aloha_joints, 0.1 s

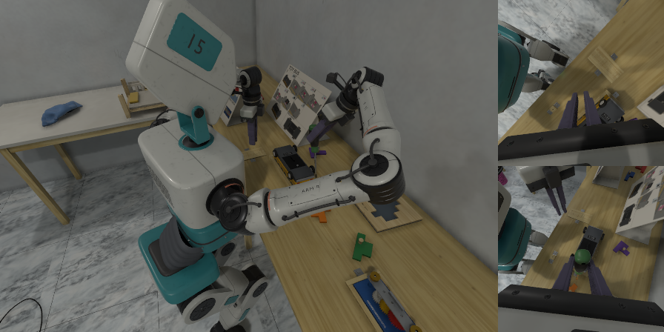R joints 128 42 -105 86 -40 85 -41, 452 -123 1016, -6 49 -87, 99 -4 -10, 33. L joints 109 32 -78 113 -66 103 -151, 349 99 933, 0 0 -100, 83 56 0, 15. Torso joints 199. Base. Camera -156 -571 1506, 44 62 -65, 79 -61 -5
[1.903, 0.553, -1.369, 1.967, -1.153, 1.794, -2.630, 0.12, 2.228, 0.737, -1.835, 1.507, -0.693, 1.480, -0.722, 0.26, 0.199, 0.000, 0.000, 0.000]

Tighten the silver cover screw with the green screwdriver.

[1.904, 0.553, -1.369, 1.966, -1.153, 1.794, -2.630, 0.12, 2.148, 0.774, -1.777, 1.594, -0.642, 1.257, -0.763, 0.18, 0.199, 0.000, 0.000, 0.000]
